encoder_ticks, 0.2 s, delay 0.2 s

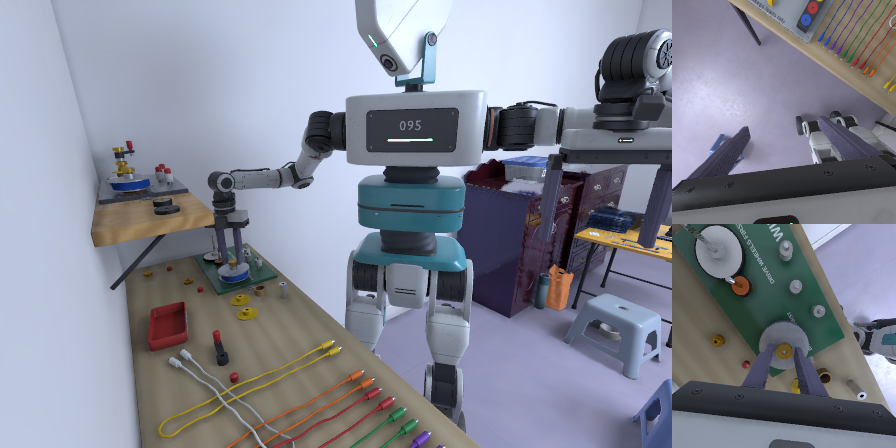R joints -55 29 61 118 59 -96 -36, 102 -555 78, 0 0 -100, -17 99 0, 38. L joints 99 72 -79 123 -76 105 -127, 350 311 319, 0 0 -100, 0 -100 0, 128. Torso joints 389. Base. Camera 935 51 515, -91 -27 -32, -28 96 -3
1427,2378,2742,3394,2717,953,1637,38,3176,2871,1152,3452,1179,3242,605,128,389,0,0,2048

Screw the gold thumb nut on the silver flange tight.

1421,2383,2742,3392,2723,957,1087,38,3176,2871,1151,3452,1179,3242,605,128,389,0,0,2048
